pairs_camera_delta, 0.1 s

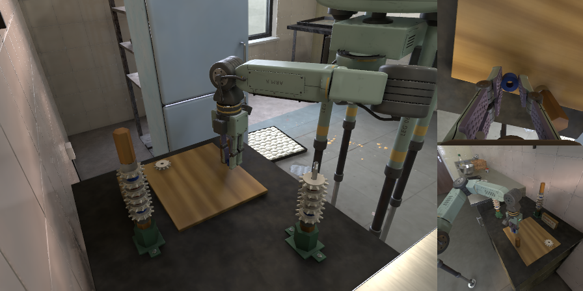R 34 37 817, 5 86 52, -73 -32 60, 23. Base. Camera 525, -5 -86 -51

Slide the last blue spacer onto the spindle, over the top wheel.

position x=+5 y=-36 z=-34 rotation rx=+0.0 ry=+0.1 rz=-0.1 grip=-4 | base forward=+0 left=+0 turn_left=+0.0
